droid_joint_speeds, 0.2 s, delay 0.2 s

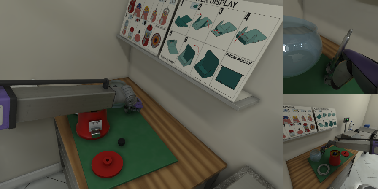R joints 15 76 315 27 -40 -9, 927 -139 34, 9 35 -93, 97 -24 0, 23, tips 15 25 122, 24 62 123, 7 65 123, -9 31 78, -18 32 70. Torso joints 706. Base. Camera 203 -587 646, 76 40 -51, 53 -84 12

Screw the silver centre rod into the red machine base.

[0.00, 0.02, -0.005, -0.01, -0.02, 0.01, 0.94, 0.000, -0.007, -0.001, 0.002, -0.004, -0.005, 0.000, 0.000, 0.000, 0.000, 0.000, -0.005, 0.005, -0.005, -0.010, 0.000, 0.000, 0.000, 0.00]
